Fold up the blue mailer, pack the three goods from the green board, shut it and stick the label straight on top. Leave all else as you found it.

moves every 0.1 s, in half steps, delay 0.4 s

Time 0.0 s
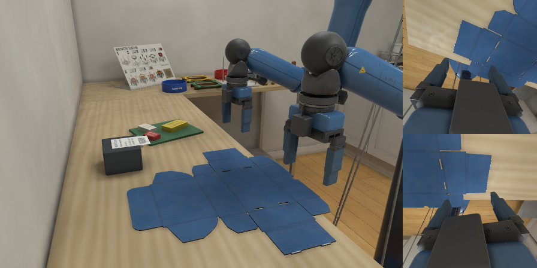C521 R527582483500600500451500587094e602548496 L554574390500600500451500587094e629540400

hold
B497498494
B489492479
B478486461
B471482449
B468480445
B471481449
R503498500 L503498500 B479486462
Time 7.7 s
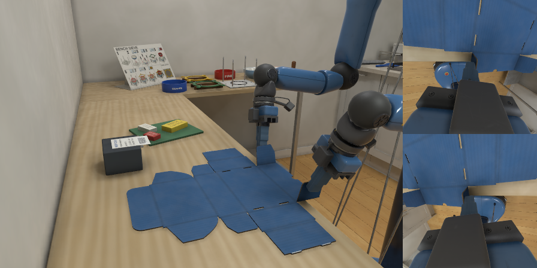C521 R547597471493593463464533588000e626548522 L566597413472592526477467591000e659549420

R507522474521508516500 L490522526473494500500
R506524481520508513500 L494522519477494498500
R505522486519506509500 L495522514481494497500
R502518491512504505500 L498520509487494496500
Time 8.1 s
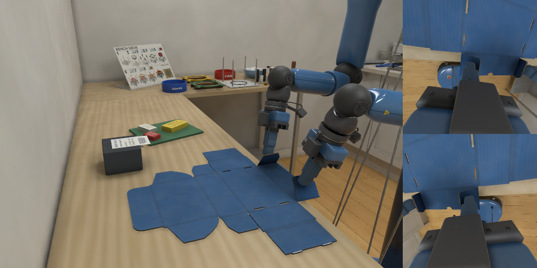C521 R551599462481595475464517592000e628548521 L564599422470595509474483595000e661549422

R501514496507502501500 L499516504491496498500
R501508499504500501500
R500500500500500500500 L500500500
R499484507488496495500 L503484494511504502500
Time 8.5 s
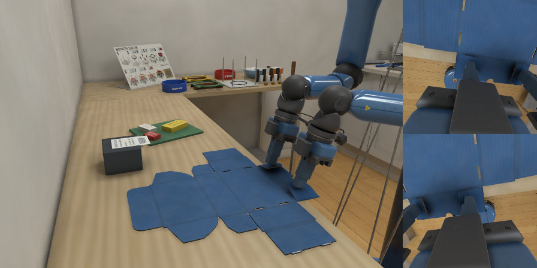C521 R552604459473596489468502595000e627548518 L562604426472596493469498595000e659549423

R495470514477494490500 L505468486523508505500
R491464530470492483500 L511464470534510504500
R484466545469490477500 L515466454540510501500
R468472565488494481500 L514472429522504493500
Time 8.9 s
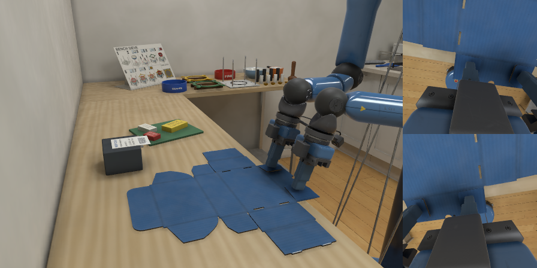C521 R552604459473596490468501595000e627548518 L562604426472596492469498595000e658548423

R448482575509500490500 L504482409498498487500
R418492557521504498500 L469494404484496485500
R388498530523504502500 L431500407480496487500
R373502511523504505500 L408502413480496490500
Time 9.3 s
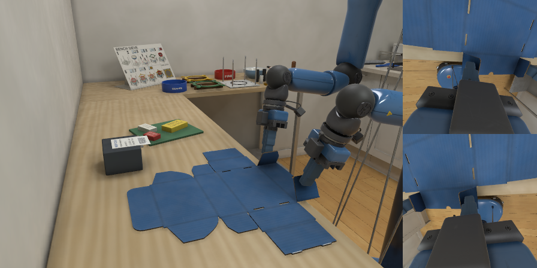C521 R549597467487594469464525590000e628548521 L565597417471594518475474593000e661549421

R371506501519504506500 L399506421483496492500
R378512488516504506500 L395512434486498495500
R390518478513502506500 L397518449487498496500
R411518476509502505500 L413518464489498498500
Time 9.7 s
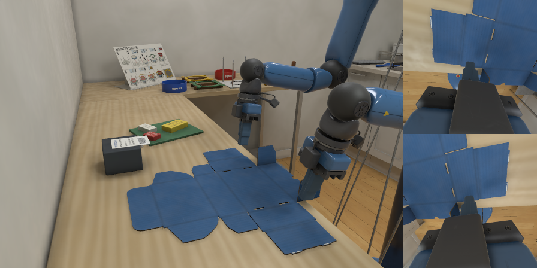C521 R529595478488598482467513593000e614546517 L556595397480598508471487595000e647547416

R433514479506502503500 L434514475492498500500
R461508486503500503500 L463508488
L487502499497500500500
hold
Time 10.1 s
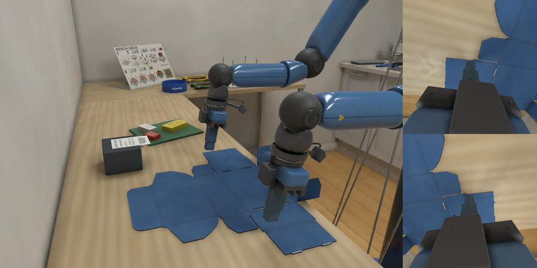C521 R503599475485599493468502595000e590535508 L533599384484599498469497595000e622536409

L501498501
hold
R499502499
R500516494 L497514503
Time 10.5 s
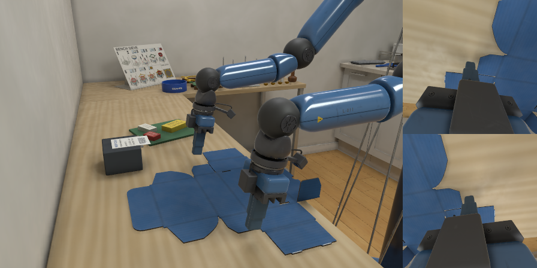C521 R496600473484599495469500595000e579527504 L526600381484599495469500595000e611529406

R502530491 L498532509
R504534490 L499534510
R502528491 L498526509
R505518491 L496518510
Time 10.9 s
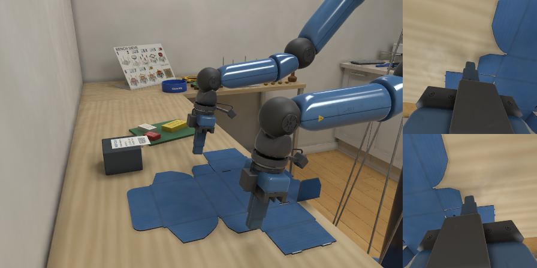C521 R496601473483598494469500595000e579527504 L526601381484599495469500595000e611529406

R504508490 L498510511
R505506488 L496504513
R505506486 L495504514
R504502490 L496500510
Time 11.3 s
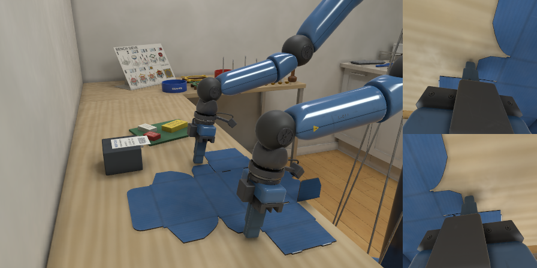C521 R497608471484599495469500595000e577524502 L525608383484599495469500595000e609527406

R502496491 L497496506
R502488491 L496486504
R504478493 L499476507
R505472491 L501472511
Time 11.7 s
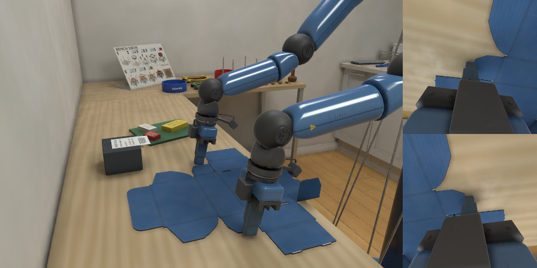C521 R497608469483598495469499595000e577524501 L525608385484599494469501595000e608527407

R505470488 L499472513
R506472487 L495472514
R508476485 L494476516
R505486488 L496486513
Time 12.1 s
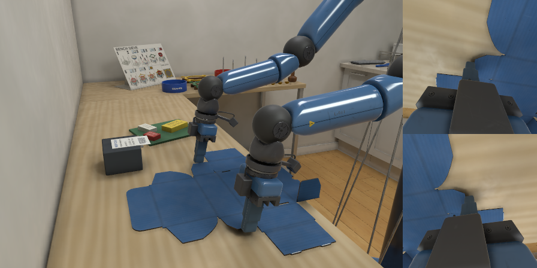C521 R497604468483598495469499595000e578525501 L525604386484599494469501595000e610528408

hold
R496508510497498497500 L504508490504500501500
R490518529493498496500 L510518471509500502500
R489528530487498496500 L510528468512502505500
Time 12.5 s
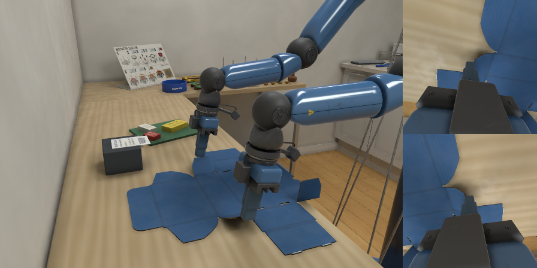C521 R498599466483598495469499595000e580526501 L524599388484599494469501595000e610529409

R492536520484498496500 L508536480516502506500
R499530504487498496500 L503530497514502505500
R505516491490498496500 L496516510510502504500
R506506484 L494506516
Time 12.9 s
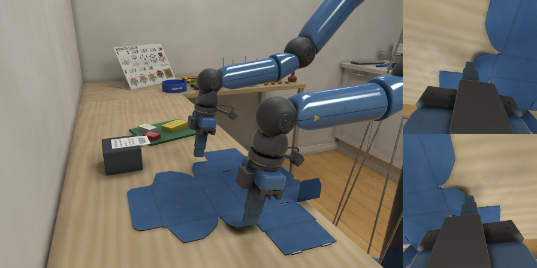C521 R497602470485598491468503595000e579526503 L525601384483598498469496595000e611529407

R506500481497500500500 L495502517503500500500
R506492484490498496500 L496494516510502504500
R505486488480496492500 L495484514520504508500
R506478481476496491500 L495476520524506509500
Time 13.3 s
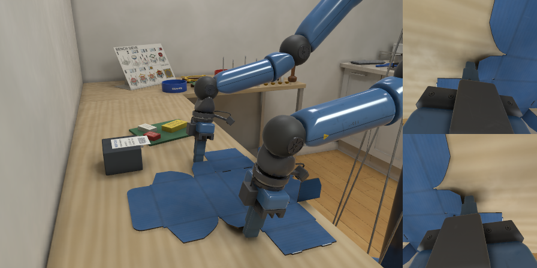C521 R497607470488598482466513593000e576524505 L525607384480598508471487595000e610527404

R510472474476494491500 L493472526524506509500
R513472468481496494500 L492474533517504505500
R514476464 L490476537
R512476463 L486476536503500503500
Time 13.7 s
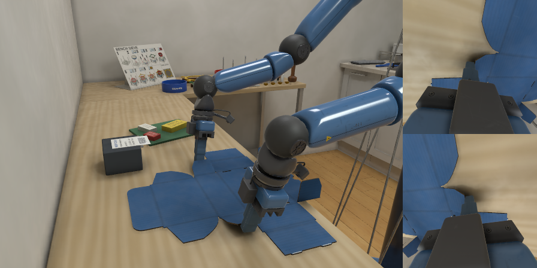C521 R498605467491596472466523591000e575524506 L524605387477596517473476593000e610527403

R514480461500498503500 L486478539
R517486461499500507500 L488486540497500506500
R517494461500502508500 L488494540493500507500
R514504461510502512500 L488504540485498505500
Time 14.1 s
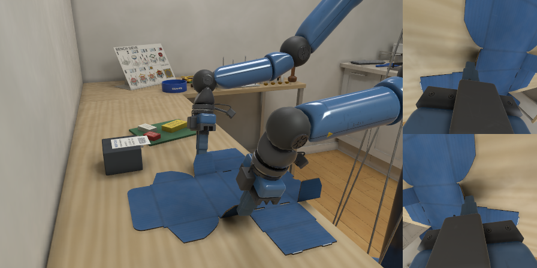C521 R500598459495593463465533588000e577526506 L522598394473592527476466591000e612529404

R511510464518504516500 L488510537475494501500
R511516467522506517500 L490516532472492498500
R510520471522508517500 L490520529473492500500
R508524480520508513500 L494524522477494498500
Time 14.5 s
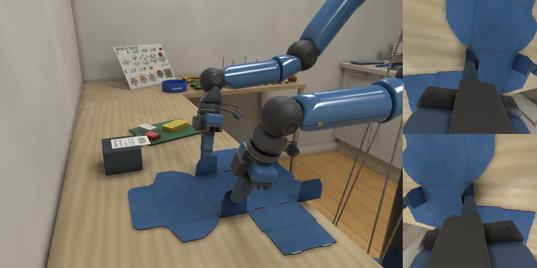C521 R503597452490593464464530588000e581528504 L519597402470592523477469592000e613531407

R505524486519506509500 L496524516480494495500
R504520490514504505500 L496520510484496496500
R503516494510504504500 L497516506490498496500
L499508501494498497500
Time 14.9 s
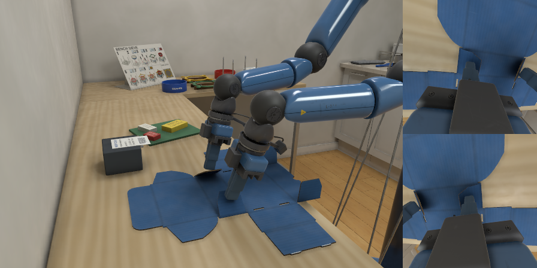C521 R505601445477595481466511593000e586530497 L517601409470595502472489595000e614532415

L500500500500500500500
R497488506490496496500 L503488494510502504500
R496472513480494492500 L505472486520506505500
R491464527471492484500 L510464474531510504500
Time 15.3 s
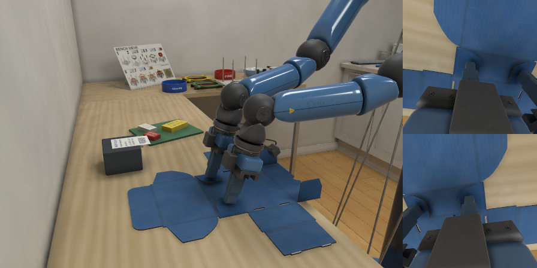C521 R506605443472596491469500595000e586527492 L516605411473596491469500595000e611530419

R486464542466488477500 L515464460541510502500
R483470560481492480500 L523472442528506496500
R481480574504500487500 L531480431505500488500
R493492588518502492500 L549492426491498483500
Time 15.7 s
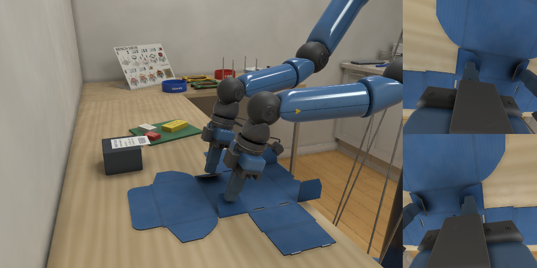C521 R505601445477595481466511593000e587529495 L517601409470595502472489595000e612531417

R509500600521502492500 L569500425488498481500
R525510606521502492500 L585510431488498481500
R532514605522502493500 L591514439488498481500
R536518603522502493500 L592518441488498481500
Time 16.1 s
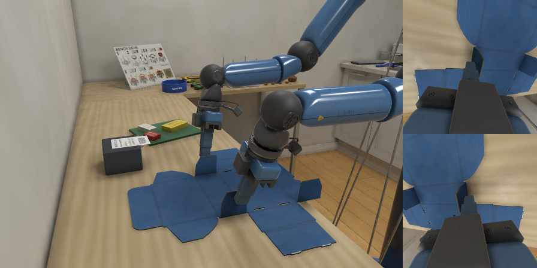C521 R502595460490596472465523591000e582529504 L523595395475596517473477594000e614531408

R536516600521502492500 L589518441488498481500
R529514584518502492500 L574516451491500483500
R520512561514502494500 L554512465492500488500
R510506534 L530506479
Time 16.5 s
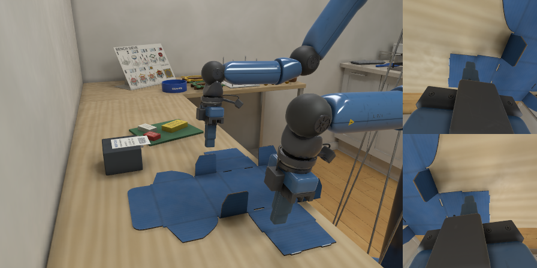C521 R507598483495599488467510594000e586533511 L541598380489599507470490595000e621535405

R505502513
L501500499499500499500
R500500500
L499500501
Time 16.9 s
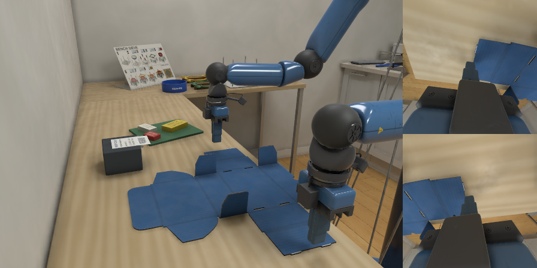C521 R513601499500600499469501595000e591537516 L556601370500600501469499595000e628538404

R504516498 L497514500
R508534497501502501500 L494532497500502500500
R507536498 L496536499
R504526498500502500500 L499528501
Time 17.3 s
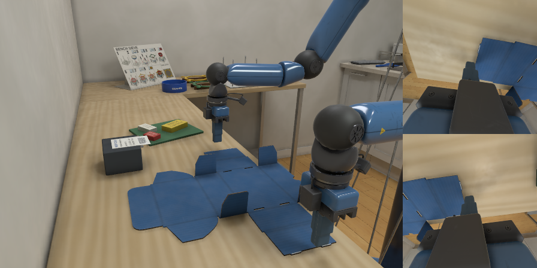C521 R513601500500600500469500595000e591537516 L556601370500600500469500595000e628539404

R503514497 L497516503
R501506496 L497506506
R501504493 L498504509
R502504489 L495502512
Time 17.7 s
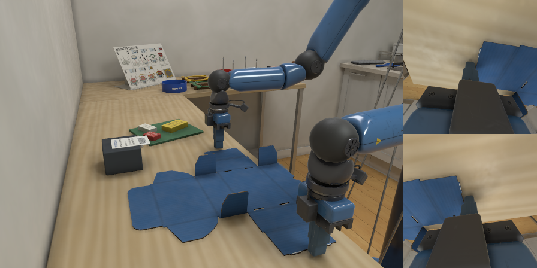C521 R515607499500600501470499595000e592538516 L556607370501600500470500595000e627538403

R502498489 L496498510
R502492491 L497492506
R503480494 L499480504
R505468491 L499468507
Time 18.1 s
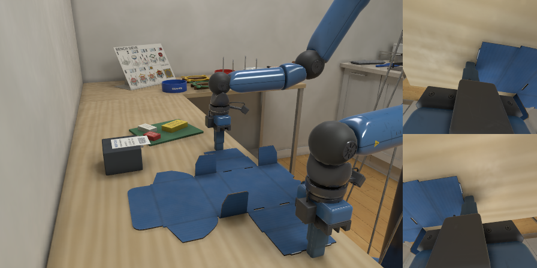C521 R515608499500600501470499595000e592538516 L555608371500600500469500595000e627538404

R506460487 L498460514
R508456483 L495456520
R509458473 L493458526
R511466467 L489466533
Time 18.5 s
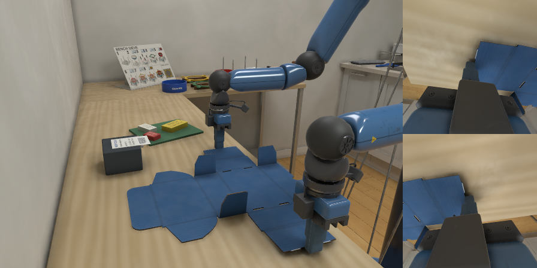C521 R515604497500600501470499595000e593538515 L554604372500600500470501595000e627538405

R514478456 L486478544
R517488445 L483488555
R523502434 L480502566503502500500
R520504434 L476502565
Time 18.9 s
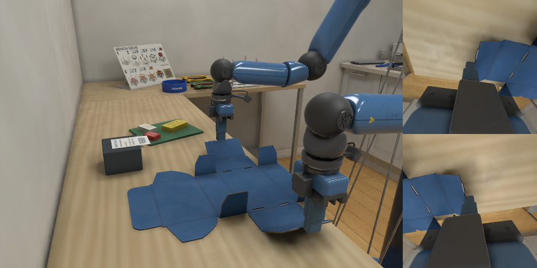C521 R517595493499600501470499595000e594538514 L553595376500600499469501595000e627539406

R512502454 L484500545
R504498484
R495490520 L508492483
R485480549 L516482453
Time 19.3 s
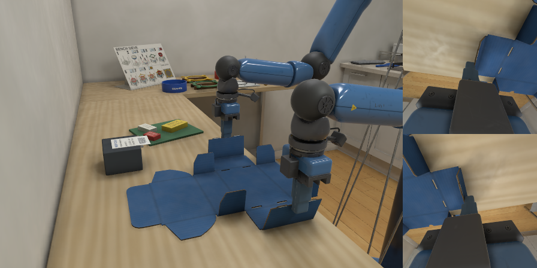C521 R520594482500600501470499595000e595538510 L550594387500600500470500595000e626539410

R484470550496500510500 L518470448498500511500
R488462540493500523500 L512460460493500523500
R495470523494500519500 L509470478494500519500
R500486508
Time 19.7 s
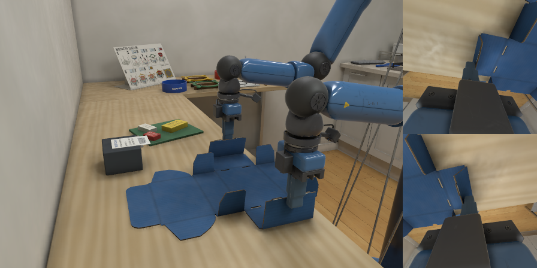C521 R520593481500600500470500595000e595538509 L550592388500600500470500595000e626539411

L501498499
hold
hold
hold
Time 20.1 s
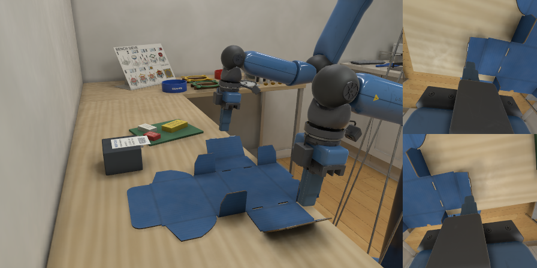C521 R518586488488599496470500595000e600541514 L552586381488599497470499595000e633542410

R510498495500488503540 L498498511500514503540
R521496489502474504540 L491496524500530503540
R532498483502462504540 L486496536502544504540
R536498479502452504540 L481494548504556504540
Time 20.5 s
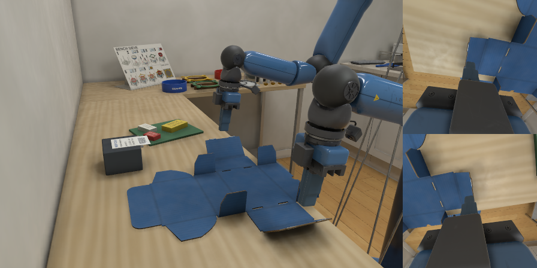C521 R518587488489599497470500595000e600541514 L552586381489599497470500595000e633542410

R539498476503448506540 L478494553504562504540
R539498476503446506540 L478494551503564506540
R541498476502446507536 L481496550505564507540
R541498476502448507500 L482494552505562507540
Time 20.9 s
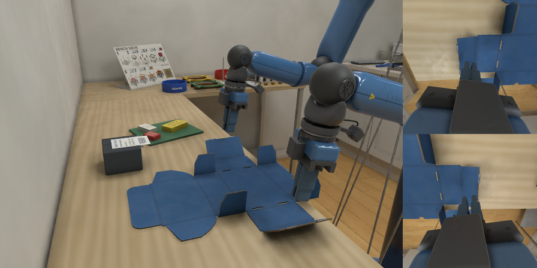C521 R523586485487599495449498586018e604543514 L549586387486599501496498600012e632542410

R541498476503448506500 L481492553503562506532
R541498476502446504500 L481494550504564504500
R541498476502446504500 L480496552504564504500
R539498476503448506500 L480498555505562507500
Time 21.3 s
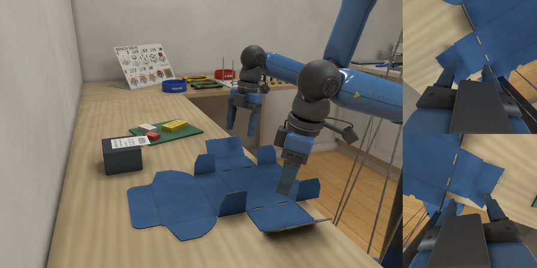C521 R533586479485598491417492555075e613546516 L544584400485598513549496587077e629541412

R539498476503448506500 L478506569505558507500
R541500476500446506500 L473518583503552506500
R543506477500446506500 L469534593502534504500
R539516478503450506500 L470546595501514501500
